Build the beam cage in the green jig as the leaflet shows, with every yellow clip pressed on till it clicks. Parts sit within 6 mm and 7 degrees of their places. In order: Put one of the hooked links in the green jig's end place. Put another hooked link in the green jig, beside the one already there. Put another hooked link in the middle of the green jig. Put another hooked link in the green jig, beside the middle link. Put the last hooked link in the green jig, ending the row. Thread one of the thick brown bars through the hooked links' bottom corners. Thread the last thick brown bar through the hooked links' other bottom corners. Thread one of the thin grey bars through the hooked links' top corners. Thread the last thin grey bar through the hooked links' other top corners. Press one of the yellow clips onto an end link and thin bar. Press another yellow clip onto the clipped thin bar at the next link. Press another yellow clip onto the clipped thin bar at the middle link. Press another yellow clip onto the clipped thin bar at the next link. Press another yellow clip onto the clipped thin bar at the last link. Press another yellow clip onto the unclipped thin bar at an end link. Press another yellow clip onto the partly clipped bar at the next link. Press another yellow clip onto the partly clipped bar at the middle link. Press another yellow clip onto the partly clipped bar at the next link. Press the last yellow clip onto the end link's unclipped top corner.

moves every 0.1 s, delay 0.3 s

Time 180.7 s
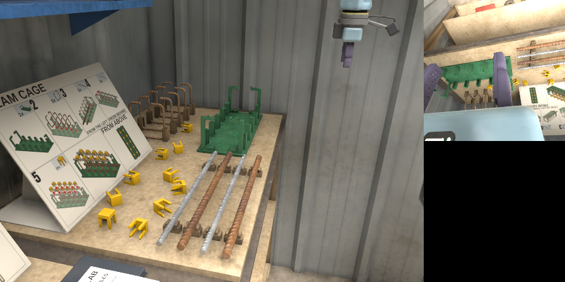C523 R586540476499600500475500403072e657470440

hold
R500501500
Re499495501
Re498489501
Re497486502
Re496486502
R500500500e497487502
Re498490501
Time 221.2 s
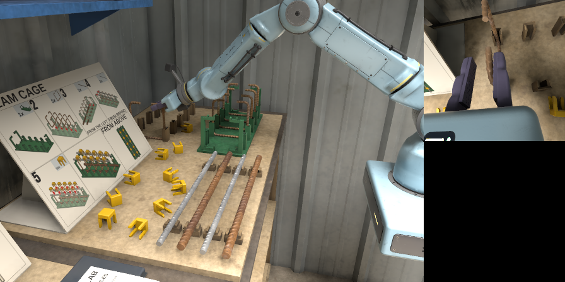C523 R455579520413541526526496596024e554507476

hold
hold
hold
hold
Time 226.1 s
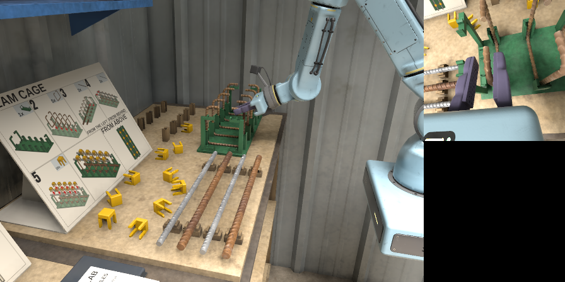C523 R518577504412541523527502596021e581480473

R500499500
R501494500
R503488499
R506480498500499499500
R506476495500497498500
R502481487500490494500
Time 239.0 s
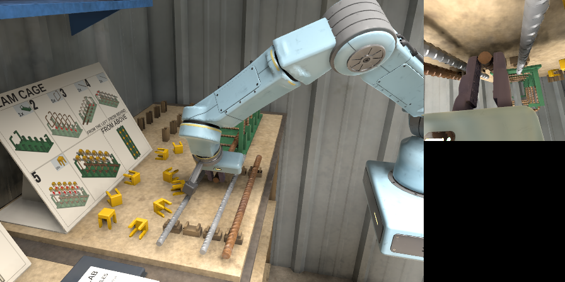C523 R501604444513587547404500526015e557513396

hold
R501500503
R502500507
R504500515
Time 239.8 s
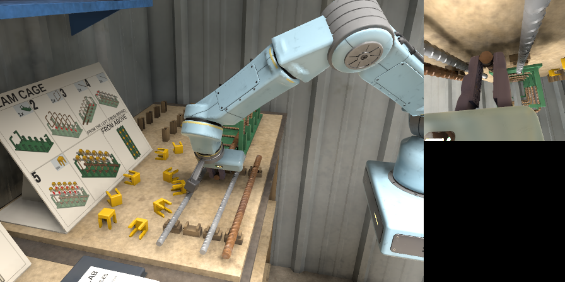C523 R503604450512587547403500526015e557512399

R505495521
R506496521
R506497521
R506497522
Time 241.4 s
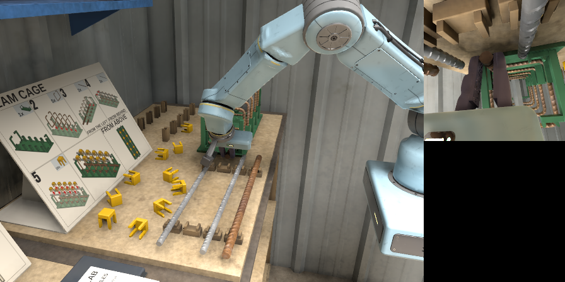C523 R510604480513587548404499527015e552507416

R505500515
R504500514
R502500509
hold
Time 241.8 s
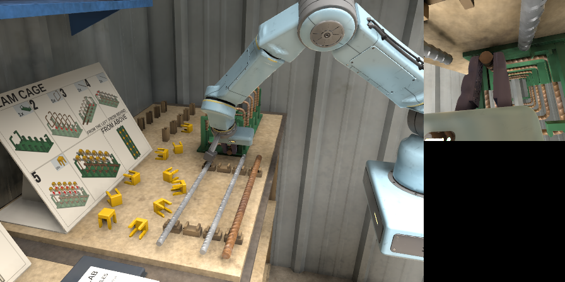C523 R512604486512587548404499527015e551507420

hold
R500501500500500500510
R500501500500500500507
hold
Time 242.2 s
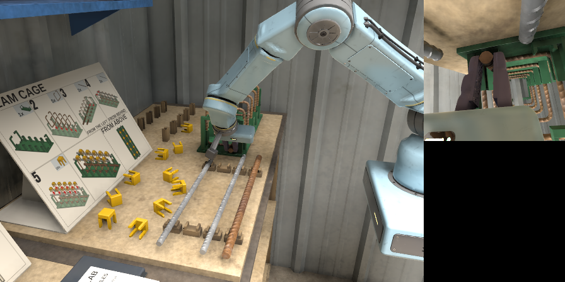C523 R513604489513587548404499527015e551507422

hold
hold
R499500500
R497500501
hold
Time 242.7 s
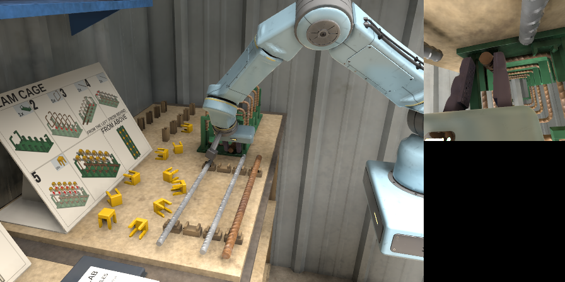C523 R513604489513587548404499527025e551507422

hold
hold
hold
hold
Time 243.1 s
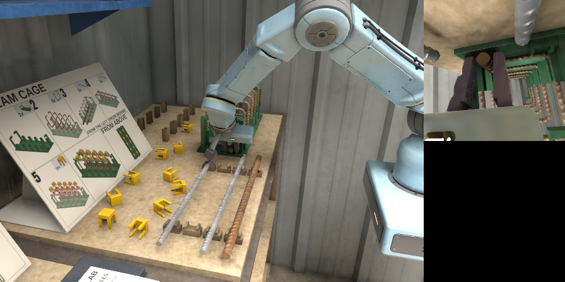C523 R512604489513587548404499527022e550507422

R499495494
R497490487
R496485477
R495481468500500500504
R498482455
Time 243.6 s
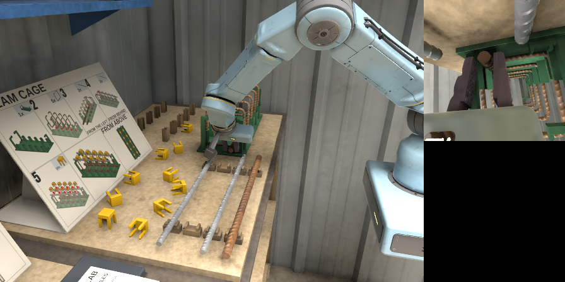C523 R512602486513587548404499527022e552506420

R502486443
R504489436
R506492436
R507496435
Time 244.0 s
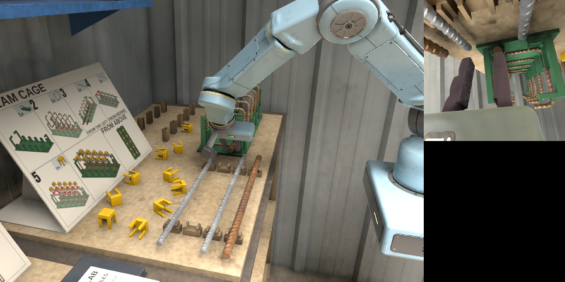C523 R511595467512587548404499527026e560502408

R507499434
R507504442
R506510451
R504513467
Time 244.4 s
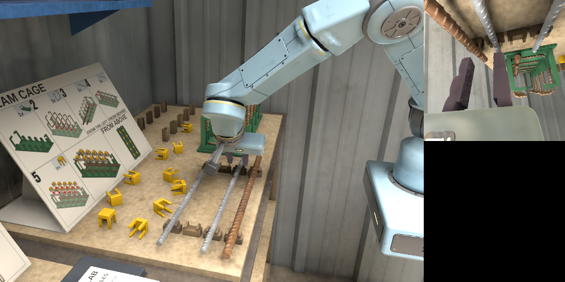C523 R514592438513587548404499527026e570501392

R502512482
R501507494
hold
hold
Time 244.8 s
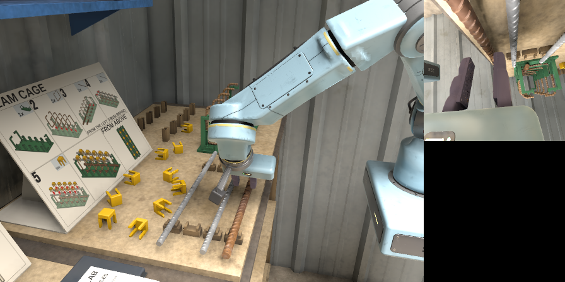C523 R516597422513587548404500527026e574505384

hold
hold
R500505500
R501510500
R501514500
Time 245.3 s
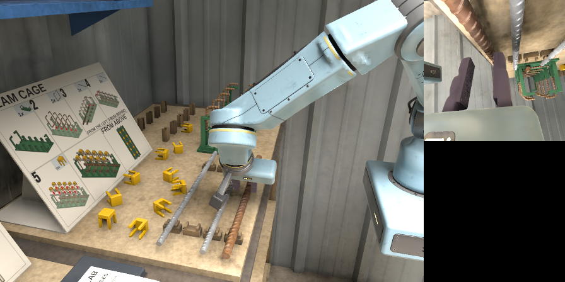C523 R516597422513587548404500527026e573505384

R501516500
R502515500
R502512500
hold
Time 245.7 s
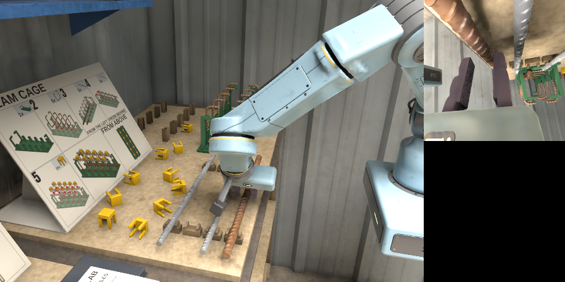C523 R517603422513587548404500527026e572508383

hold
R500500500
R500500500500500500474
hold
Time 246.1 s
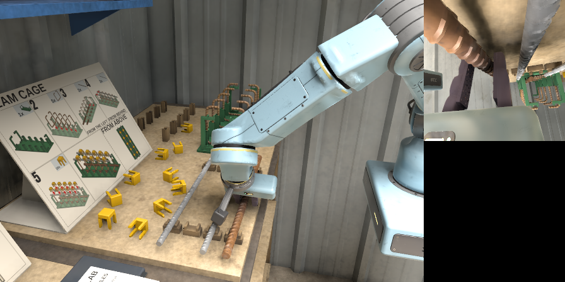C523 R517606422513587548404500527026e571510382

hold
R500500500
hold
hold
hold
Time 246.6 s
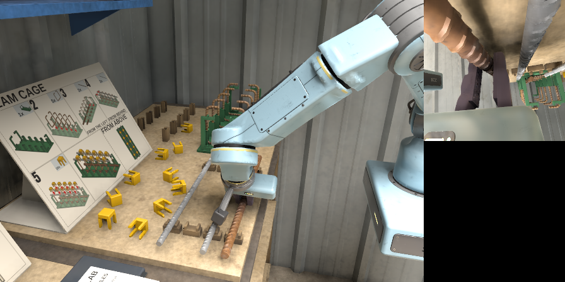C523 R517606422513587548404500527015e571510382

hold
R500494500
R499486500
R495477501
R488472503
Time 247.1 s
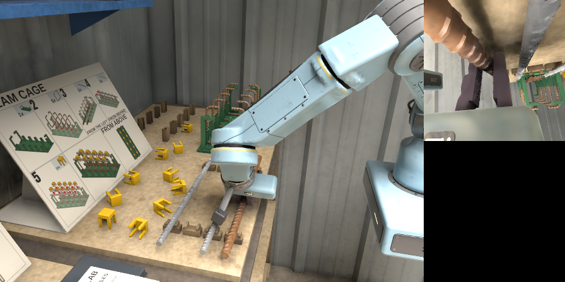C523 R517606422513587547404500527015e571509382

R474475508
R460481513
R449490518
R445497519
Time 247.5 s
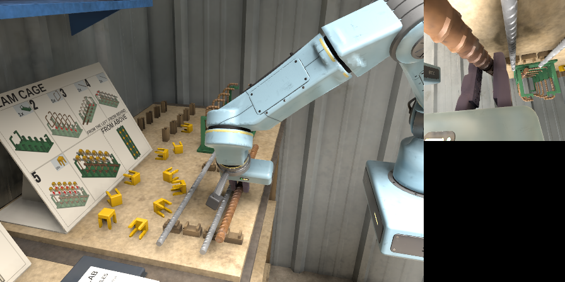C523 R511595424513587547404500527015e571506386

R449506517
R458512514
R473513509
R487511505
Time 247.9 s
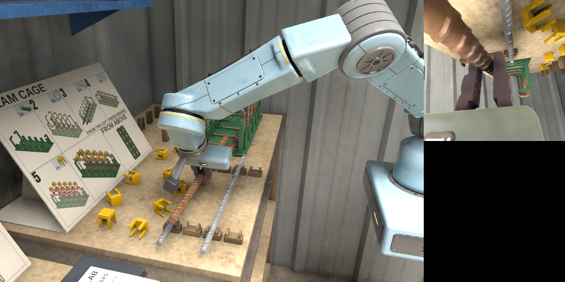C523 R488594431513587547404500527015e555517395

R496506501
hold
hold
hold
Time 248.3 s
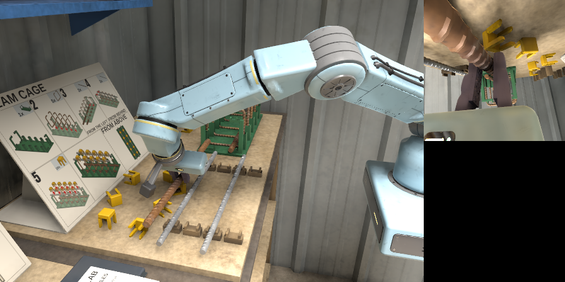C523 R481599434513587547404499527015e549525399

R502498505501500499500
R504498512
R507497523
R510498532
R512498540
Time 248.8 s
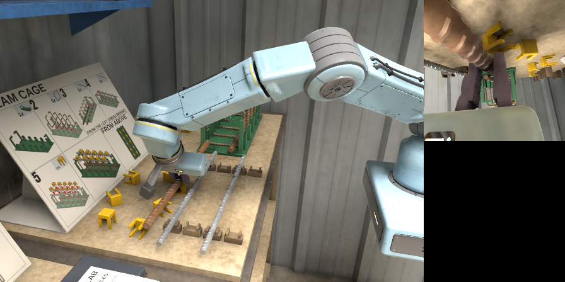C523 R481599436513587548404500527015e549524400

R512498543
R512498544
R512498544501501500500
R513498545
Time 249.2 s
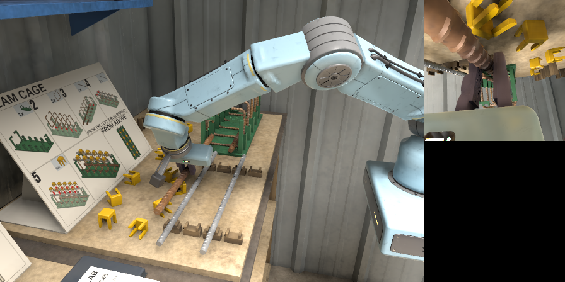C523 R485599451513587547404500526015e549519406

R513498544501501499500
R512498544501501499500
R511499543
R510501537
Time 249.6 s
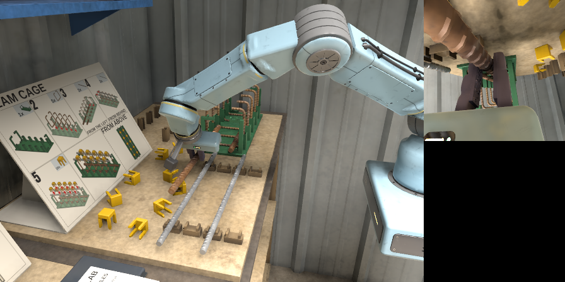C523 R490600471513587548404499527015e547516416

R509503529501501500500
R506505519
R505507513
R503508507
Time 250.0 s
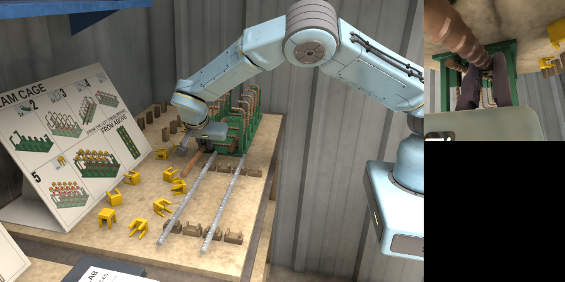C523 R495601488513587548404499528015e545515425

R501507503
R500503500
hold
hold
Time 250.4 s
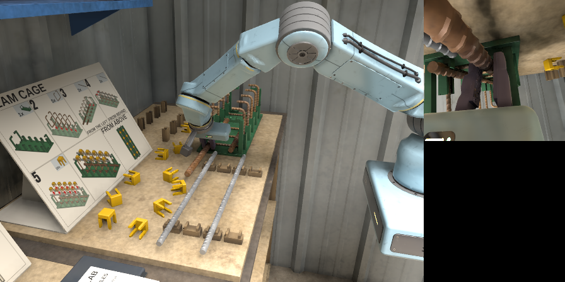C523 R497605494514587548404499528015e543517427

hold
R500500500500500500510
R500500500500500500508
hold
R500500500
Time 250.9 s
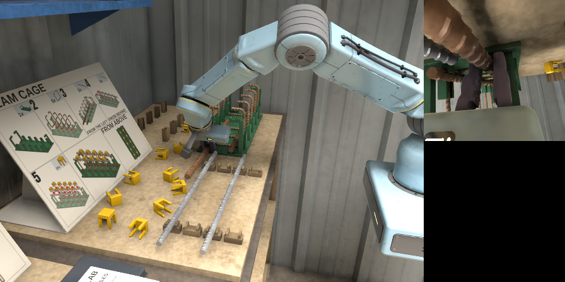C523 R497605494513587548404499528015e543517427

hold
R498500501
hold
hold
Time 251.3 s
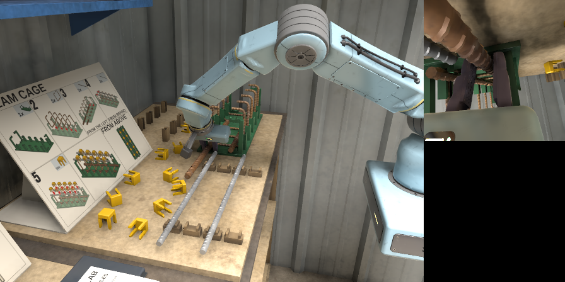C523 R496605494513587548404499528023e543517427

hold
R500494499
R499486498
R499477496
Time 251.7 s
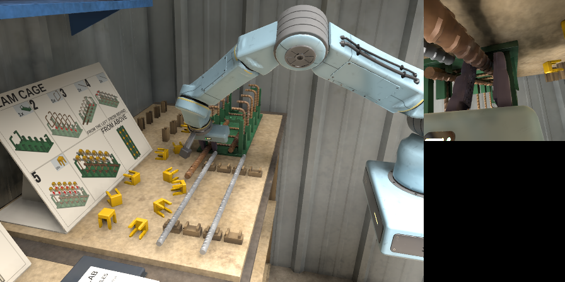C523 R496605494513587548404499528023e543518427

R498472493500500500497
R495474483
R491480472
R487488459
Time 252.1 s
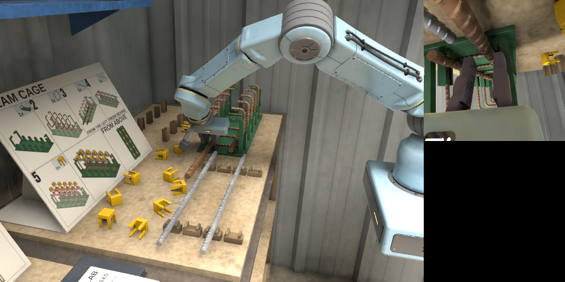C523 R495596492513587548404499528023e546512426

R484494448
R482502442
R483508442499501500500
R486514451
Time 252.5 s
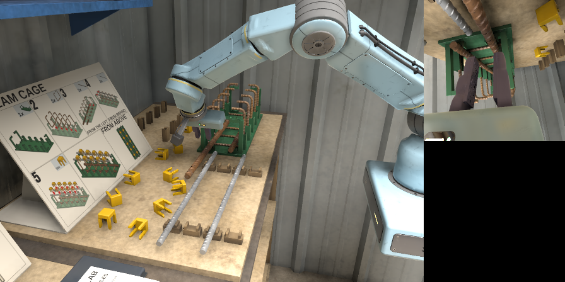C523 R490590475514587548404499528020e549512417

R488518460
R492517475
R496513487
R499507496
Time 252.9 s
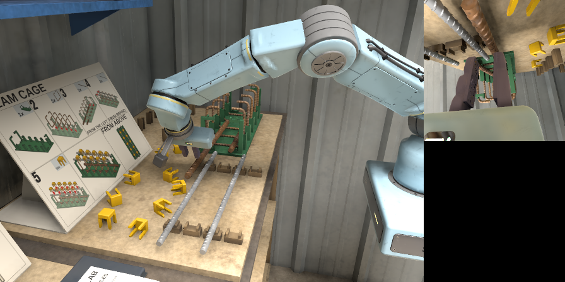C523 R484595453514587547404500529020e548519407

R500503499
hold
hold
R500506500
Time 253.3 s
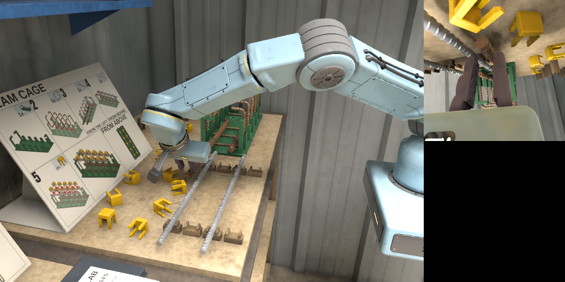C523 R483599449514587547404500529020e547522405

R500511500
R500511500
R501508500
R501505500
hold
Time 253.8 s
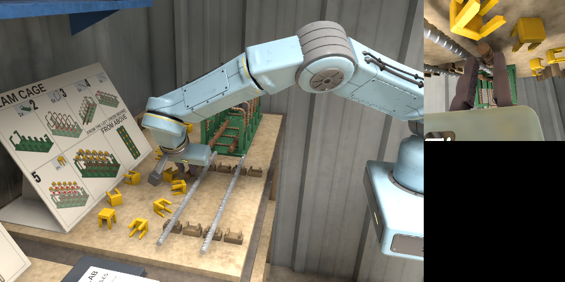C523 R483602449514587547404500529020e547524405

hold
R500500500500499500480
hold
hold
hold
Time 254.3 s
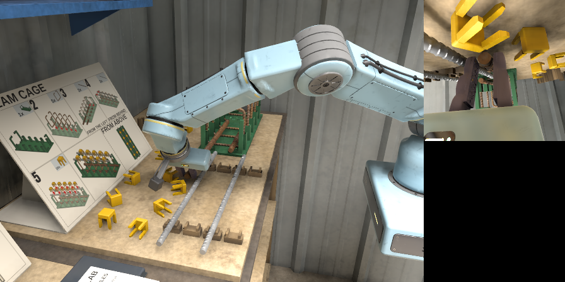C523 R483604449514587547404500529020e547525405

hold
hold
hold
hold
